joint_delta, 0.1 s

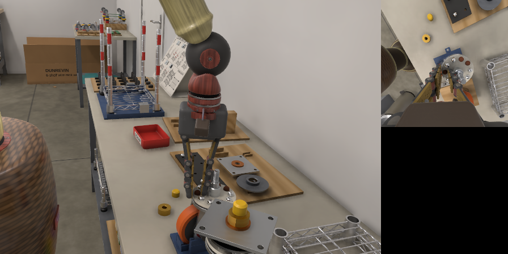R joints 8 8 38 103 0 30 -86, 501 -67 151, 1 0 -100, 98 -21 1, 17. Torso joints 247. Base. Camera 337 -684 542, 20 90 -38, 98 -19 7

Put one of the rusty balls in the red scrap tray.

R501502501500498501503500 B500500500
